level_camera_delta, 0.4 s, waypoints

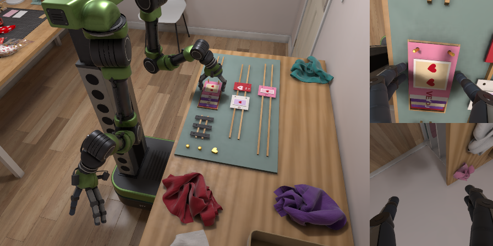R -348 825 360, -2 65 -76, 83 -41 -37, 126, tips 0 -75 146, 12 74 147, -12 74 147. L 108 940 1094, -1 100 3, 97 2 -24, 98, tips 0 58 146, 12 -57 146, -12 -57 146. Base. Camera 985, -3 74 67, 100 4 0

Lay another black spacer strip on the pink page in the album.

R500500499 L500451499500500500501t500500500i500500500m500500500 B500502500
